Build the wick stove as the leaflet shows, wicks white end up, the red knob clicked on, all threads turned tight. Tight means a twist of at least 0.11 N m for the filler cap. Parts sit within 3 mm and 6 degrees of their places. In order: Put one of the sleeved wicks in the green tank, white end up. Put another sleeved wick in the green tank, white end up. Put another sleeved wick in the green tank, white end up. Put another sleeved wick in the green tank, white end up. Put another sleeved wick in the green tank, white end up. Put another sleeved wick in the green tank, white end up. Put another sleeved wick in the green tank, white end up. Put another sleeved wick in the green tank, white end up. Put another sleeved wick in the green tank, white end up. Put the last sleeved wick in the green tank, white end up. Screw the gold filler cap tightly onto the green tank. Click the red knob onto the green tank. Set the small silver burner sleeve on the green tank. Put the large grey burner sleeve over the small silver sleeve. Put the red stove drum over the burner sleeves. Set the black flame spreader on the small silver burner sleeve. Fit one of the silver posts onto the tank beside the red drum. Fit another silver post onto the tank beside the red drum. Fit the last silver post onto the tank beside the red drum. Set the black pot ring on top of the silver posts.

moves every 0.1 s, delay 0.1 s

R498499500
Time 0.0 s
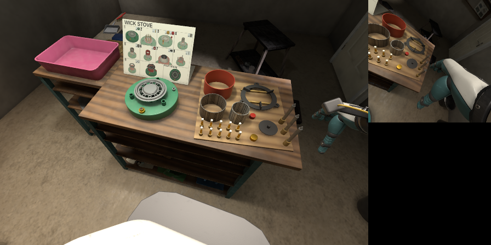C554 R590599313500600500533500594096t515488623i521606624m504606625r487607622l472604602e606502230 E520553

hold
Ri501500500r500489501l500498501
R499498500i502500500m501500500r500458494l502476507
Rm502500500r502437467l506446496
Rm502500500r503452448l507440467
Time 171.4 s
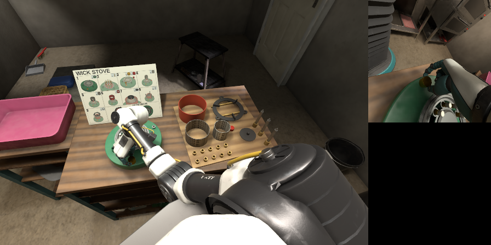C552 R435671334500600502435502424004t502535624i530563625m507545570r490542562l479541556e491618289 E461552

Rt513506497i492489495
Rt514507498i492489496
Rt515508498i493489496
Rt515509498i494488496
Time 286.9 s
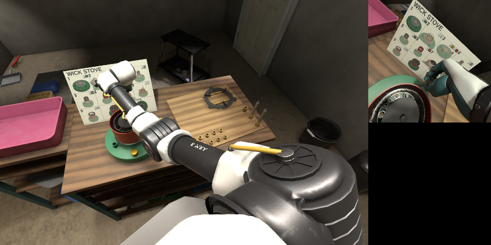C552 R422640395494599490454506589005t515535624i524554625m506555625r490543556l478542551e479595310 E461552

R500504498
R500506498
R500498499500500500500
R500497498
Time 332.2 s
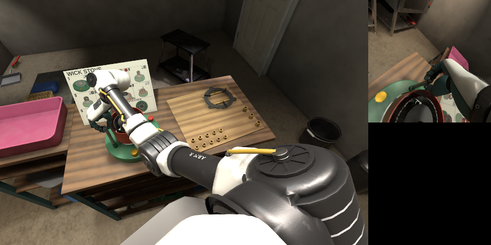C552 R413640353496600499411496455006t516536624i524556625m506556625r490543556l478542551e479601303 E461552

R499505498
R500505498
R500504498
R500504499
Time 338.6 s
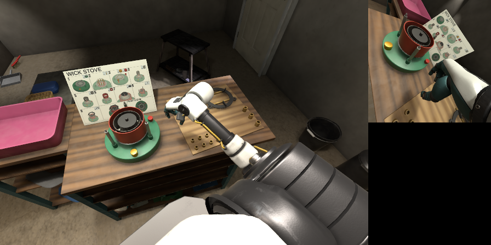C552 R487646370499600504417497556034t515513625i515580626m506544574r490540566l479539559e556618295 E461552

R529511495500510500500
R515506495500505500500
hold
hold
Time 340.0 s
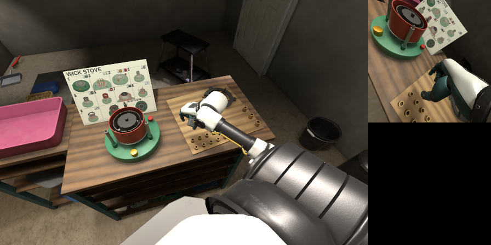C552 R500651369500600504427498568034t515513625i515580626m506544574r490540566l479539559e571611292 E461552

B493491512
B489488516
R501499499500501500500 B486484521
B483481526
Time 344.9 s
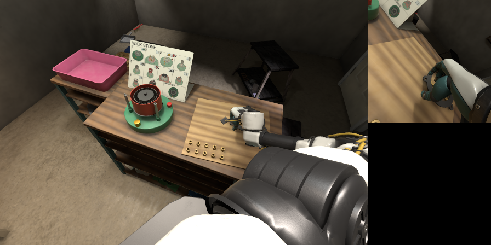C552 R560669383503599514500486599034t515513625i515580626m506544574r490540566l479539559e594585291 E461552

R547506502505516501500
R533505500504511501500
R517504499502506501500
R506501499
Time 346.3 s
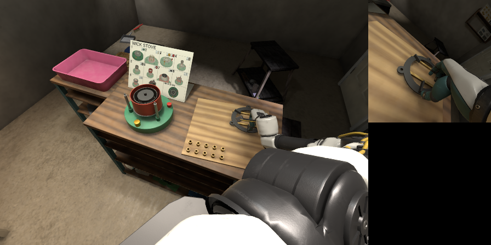C552 R580672384505598519525480595034t515513625i515580626m506544574r490540566l479539559e595583290 E461552

R501513500
R501519500
R499518500
R498517500
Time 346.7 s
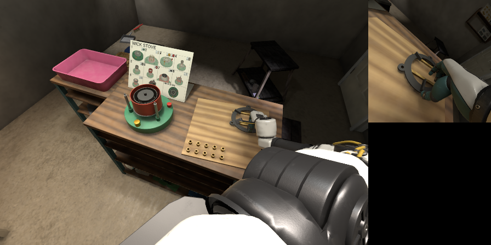C552 R581678385505598519524480595034t515513625i515580626m506544574r490540566l479539559e591594286 E461552

R498515499
R499510499
hold
R499499500
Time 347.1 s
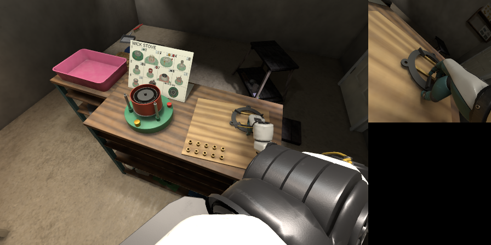C552 R581683384505598519524480595034t515513625i515580626m506544574r490540566l479539559e587599284 E461552

hold
hold
R499498498500501500500
R499497497t500504500i500495500
hold
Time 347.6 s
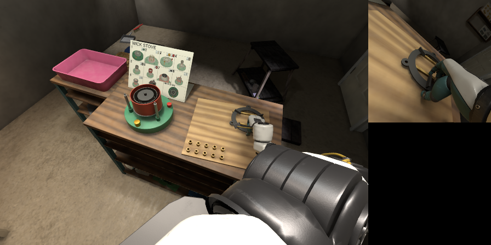C552 R581683384505598519525480595034t515513625i515580626m506544574r490540566l479539559e587599284 E461552

Rt500505500i500494500
R499499499t500505500i500499500
Rt500505500
Rt500505499
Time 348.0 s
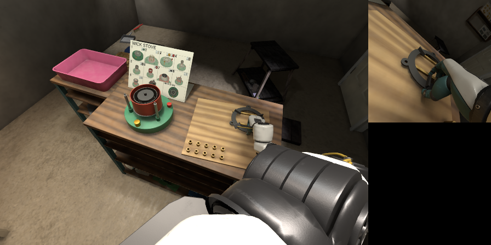C552 R581683384505598519525480595026t515519625i515577626m506544574r490540566l479539559e588599284 E461552

Rt500505499
Rt500506499i500492499
Rt501520495i502477495m500500498r500500498l500500498
Rt503533488i505464488m500500497r500500497
Rt504538485i506461485m500500497r500500497l501500497
Ri504461485m500500497r500500497
Rm500500497r500500497l501500498
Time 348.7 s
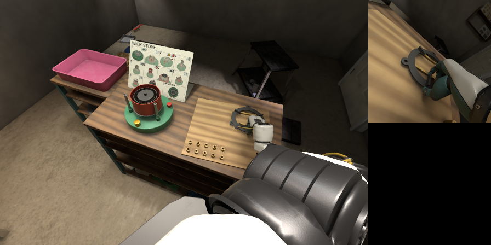C552 R581683384505598519525480595020t515524624i515575625m506544571r490540563l479539556e588599284 E461552

Rm500500497r500500497l500500498
Rm500500497r500500497l500500498
hold
Rt504537485i503460484m500500497r500501497l500501498
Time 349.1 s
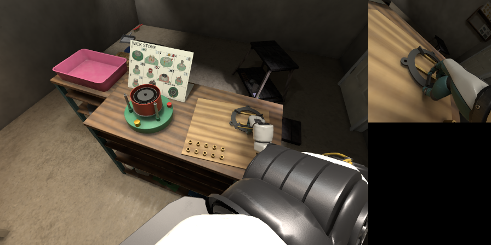C552 R581683384505598519525480595020t515525624i518575626m506544567r490540559l479540554e588599284 E461552

hold
R498498500t505537485m500500497l500501498
hold
Ri505461485m500501499r500501499l500501499
R499498500501500500500
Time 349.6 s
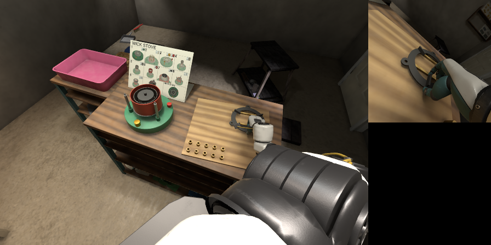C552 R581683384505598519525481595020t515524624i516575626m506544563r490541557l478541551e588599284 E461552

hold
Rr499502499
R499495500
R499491500
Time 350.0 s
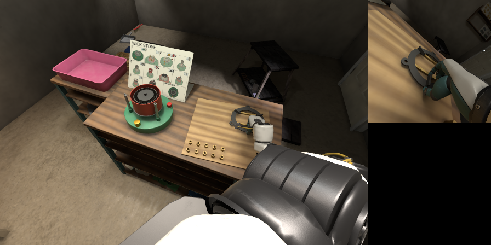C552 R581683384505598519525480595021t515524624i516575626m506545563r490543556l478542551e588599284 E461552

R499486501
R498484501
R493484502
R485483504502501499500
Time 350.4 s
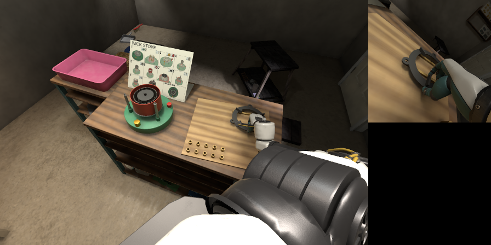C552 R581679384505598519525481595021t516524624i515575625m506545563r490543556l478542551e590595285 E461552

R474483507
R464484510503502499500
R458486510
R456487510502501499500
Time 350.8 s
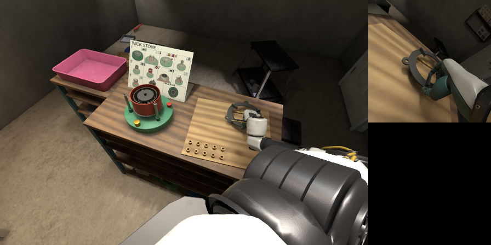C552 R569674387506598521527479594021t517524624i515575625m506545563r490543556l478542551e588597286 E461552

R456487510
R455486510502501499500
R457485509
R456483508
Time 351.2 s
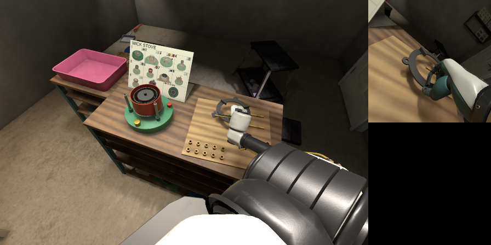C552 R552670391507597521528478593021t517524624i515575625m506545563r490543556l478542551e578608287 E461552

R458482508
R458481508
R458481508
R458480508
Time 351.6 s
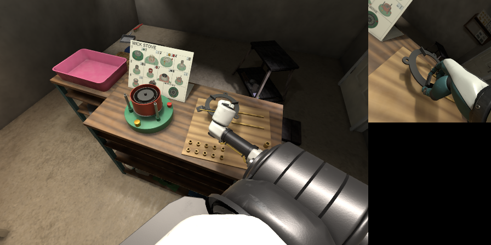C552 R537664394507597521528478593021t517524624i515575625m506545563r490543556l478542551e565616289 E461552

R458479508
R459479507501501500500
R460479506t502537485
R460478506501501501500
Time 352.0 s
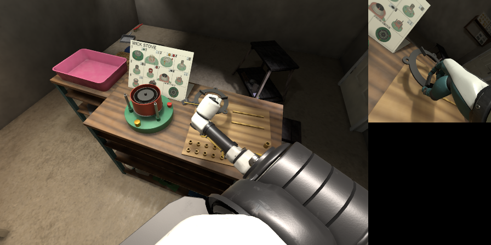C552 R523658397507598521529478593021t517524624i515575625m506545563r490543556l478542551e554621292 E461552

R460478506501501501500
R460478506501502501500
R460478505501503500500
R459478505501503500500
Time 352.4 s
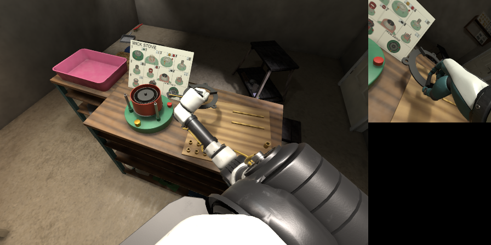C552 R508651399506598521531479593021t516524624i515575625m506545563r490543556l478542551e537623295 E461552

R458479504500502501500
R458480503500502501500
R459480502501503501500
R458480501501503500500
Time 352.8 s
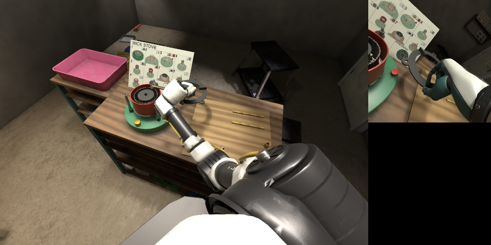C552 R493644401505598519534480592021t516524624i515575625m506545563r490543556l478542551e520622299 E461552

R458481500501502500500
R458482499500502500500
R457483498
R458483498
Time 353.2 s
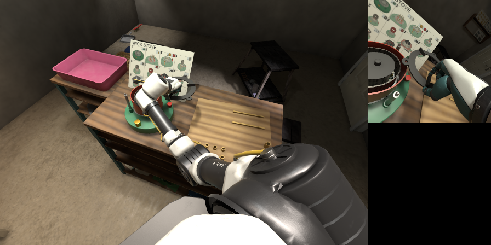C552 R475637402505598518538481591021t516524624i515575625m506545563r490543556l478542551e500615302 E461552

R457484496501501500500
R457485495
R456487494501500499500
R456488493
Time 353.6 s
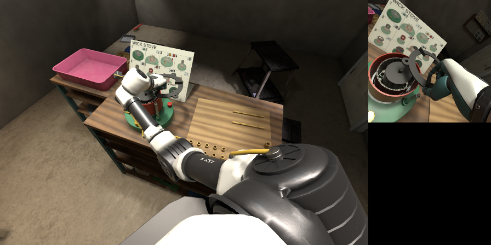C552 R460633401506598518539481590021t516524624i515575625m506545563r490543556l478542551e490610303 E461552

R456490492
R456494490502499499500
R461500490502498498500
R471506491
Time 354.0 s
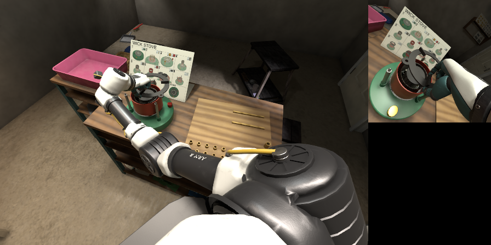C552 R442632398507598518537480591021t515524624i515575625m506545563r490543556l478542551e477600302 E461552

R483507494
R492504496
hold
hold
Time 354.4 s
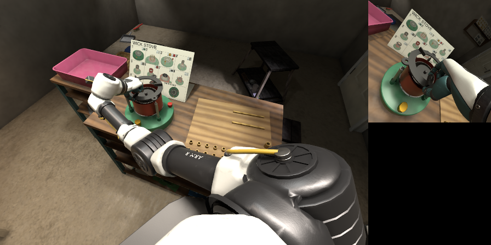C552 R437635397507598519536480591021t515524624i515575625m506545563r490543556l478542551e475598302 E461552

hold
hold
hold
hold
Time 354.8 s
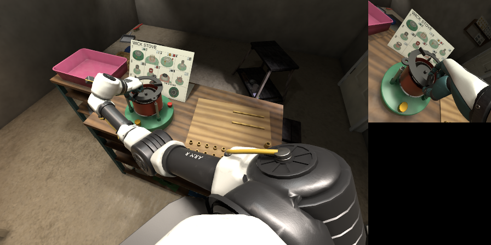C552 R437635397507598519536480591021t515524624i515575625m506545563r490543556l478542551e475598302 E461552

hold
hold
R502496498
R502496497
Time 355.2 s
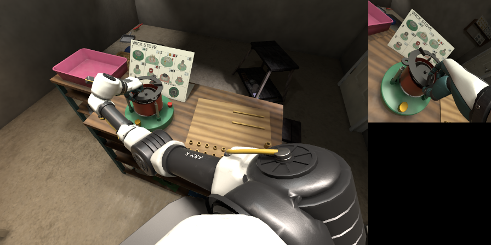C552 R437635397507598519536480591021t515524624i515575625m506545563r490543556l478542551e475598302 E461552

hold
hold
hold
R501504498502499499500
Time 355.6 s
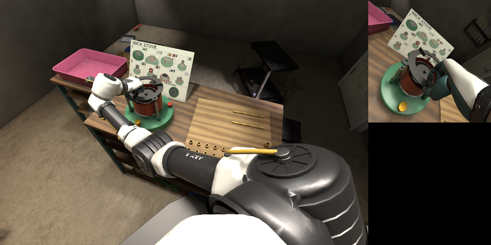C552 R438634396507598519536480591021t515524624i515575625m506545563r490543556l478542551e476599302 E461552

R502510497502498498500
R502509496
R501501498
hold
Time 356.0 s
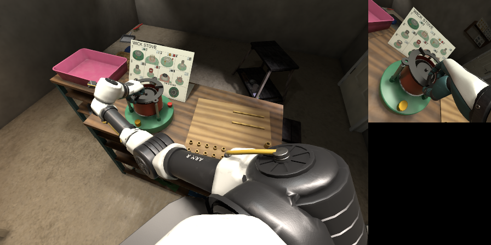C552 R438638396508598519534479592021t515524624i515575625m506545563r490543556l478542551e476600301 E461552

R500497498
hold
hold
R500497498501499500500
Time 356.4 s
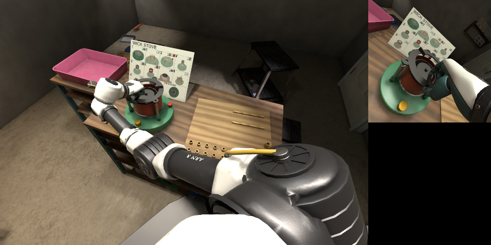C552 R438638396508598519534479591021t515524624i515575625m506545563r490543556l478542551e476600301 E461552

R499499499502499501500
R499500499502499502500
R500502499
R500502498
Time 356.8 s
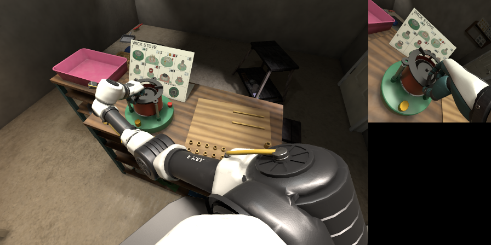C552 R438639396506598520534479592021t515524624i515575625m506545563r490543556l478542551e477601301 E461552

R500502498
R500502498
R500502498
R500503498
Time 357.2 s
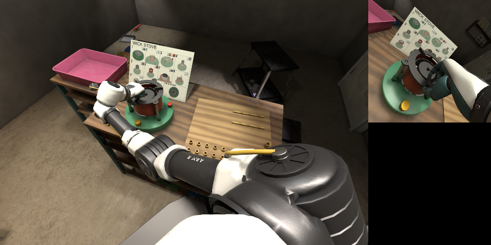C552 R438641396506598520534479592021t515524624i515575625m506545563r490543556l478542551e477602300 E461552

R500503499
R500502499
hold
hold
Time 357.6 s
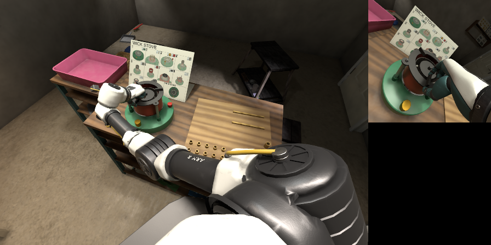C552 R438643396506598520534479592021t515524624i515575625m506545563r490543556l478542551e477602301 E461552

R500499498500500500500t502528490i504469490
Rt501510498i501489498
Rt500499500i500501500
Rt500497500i500503500
Rt500496500i500505500
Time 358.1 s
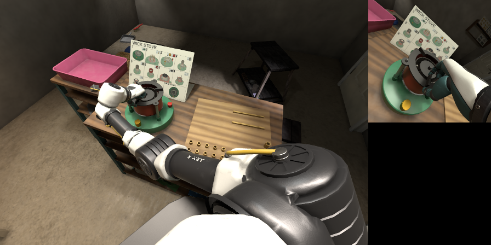C552 R438643396506598520534479592023t515523624i515576626m506545563r490543556l478542551e477602301 E461552

Rt500492500i500504500m500499505r500498504l500498504
Rt500494500i500501500m500498507r500499503l500499503
Rt500497500i500497500m500499507r500498506l501498506
R500497498m500500506r500500504l501499504
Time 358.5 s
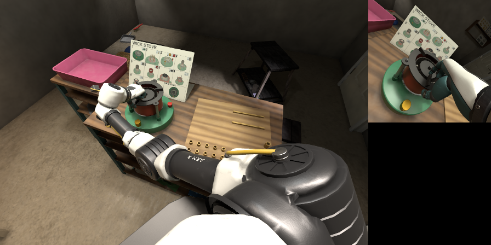C552 R438643396506598520534479592032t515516624i515581626m506543568r490542559l478540554e477602301 E461552

R500490498t500501500r500500504l500500503
R500482499r500500502l500500502
R500476499m500500501r500500502
R500475498t500494500i500506500l501500501
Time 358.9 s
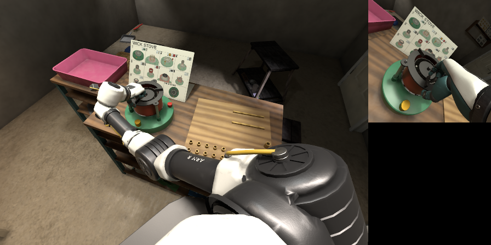C552 R438641396506598520534479592030t515516624i515578626m506543573r490541564l478539558e477602301 E461552

R500472498t500483500i500516500r500499501l501500501
R500469498i500515500r500499501
R500464496
R501461494t500497500r500500501
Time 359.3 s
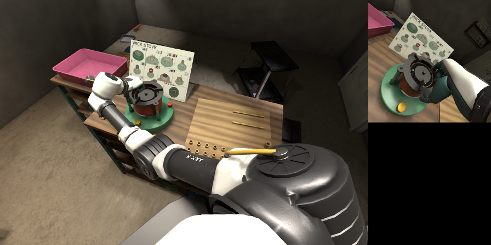C552 R438631396506598520534479592051t515502625i515592626m506543574r490540565l479539559e476600301 E461552

R502458490
R504460487
R505469484
R506479483
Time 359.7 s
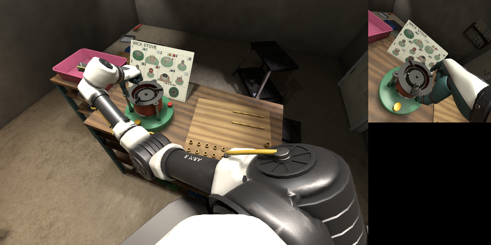C552 R439614393506598520534479592055t515499625i515594626m506543574r490540566l479539560e474599299 E461552

R503489487
hold
hold
hold
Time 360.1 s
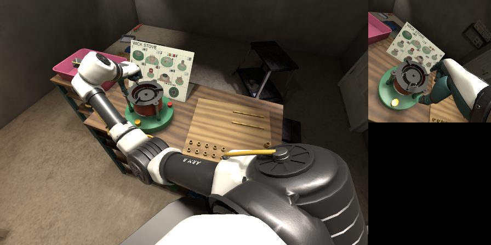C552 R440611389506598520534479592055t515499625i515594626m506543574r490540566l479539560e473600297 E461552

hold
hold
hold
hold
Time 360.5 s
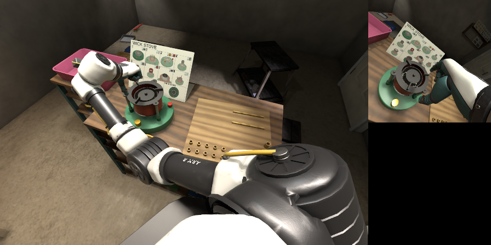C552 R440611389506598520534479592055t515499625i515594626m506543574r490540566l479539560e473600297 E461552

hold
hold
hold
hold
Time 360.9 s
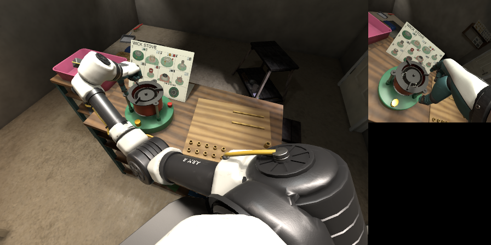C552 R440611389506598520534479592055t515499625i515594626m506543574r490540566l479539560e473600297 E461552

done
